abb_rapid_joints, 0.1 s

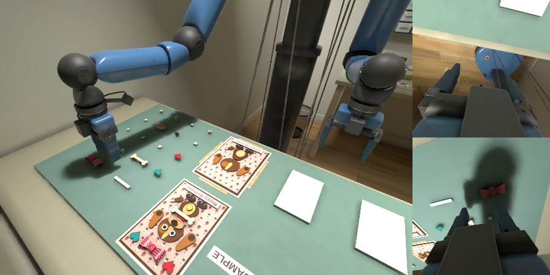R joints 16 32 63 0 -95 -4, 602 -364 50, -1 1 -100, -21 -98 -1, 63. L joints 0 -24 130 0 -106 -9, 283 216 54, 0 0 -100, -15 -99 0, 94. Torso joints 755. Base. Camera 866 81 423, -72 -37 -59, -47 89 1
T_ROB_R: MoveAbsJ [16.0,32.2,62.9,0.3,-95.5,-3.6], vmax, fine, tool0;
T_ROB_R: g_MoveTo 62.8;
T_ROB_L: MoveAbsJ [0.3,-23.9,130.4,0.0,-106.4,-8.9], vmax, fine, tool0;
T_ROB_L: g_MoveTo 93.8;
Set_torso [755.2];
Set_base [0.0,0.0,0.0];

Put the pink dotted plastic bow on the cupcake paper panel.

T_ROB_R: MoveAbsJ [18.0,38.1,52.5,-0.3,-91.0,-9.6], vmax, fine, tool0;
T_ROB_L: MoveAbsJ [0.4,-23.9,130.4,0.0,-106.4,-9.1], vmax, fine, tool0;
